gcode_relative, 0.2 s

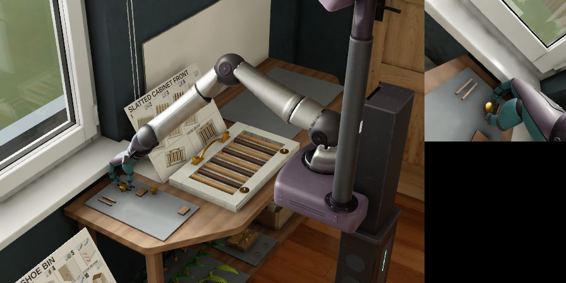R 723 166 49, 0 -1 -100, 99 14 0, 32, tips 15 23 125, 24 70 125, 6 70 125, -10 40 66, -22 39 59. Base. Camera -540 1453 1382, 47 -69 -55, -83 -56 -1

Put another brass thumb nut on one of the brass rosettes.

G91 G1 X1.0 Y0.7 Z-10.1 A0.6 B-0.1 C0.0 S31.5
